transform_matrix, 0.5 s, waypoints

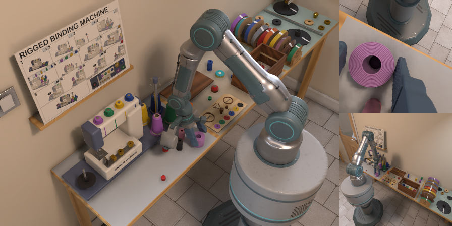R 319 170 38, -30 -17 -94, -45 89 -1, 68. Base. Camera -488 799 1341, 58 -35 -74, -52 -85 0
matrix: -0.837 -0.455 -0.303 0.319 -0.424 0.891 -0.166 0.170 0.346 -0.010 -0.938 0.038; gripper: 0.068
base: 0.000 0.000 0.000

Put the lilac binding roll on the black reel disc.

matrix: -0.837 -0.455 -0.304 0.319 -0.424 0.891 -0.166 0.167 0.346 -0.010 -0.938 0.036; gripper: 0.052
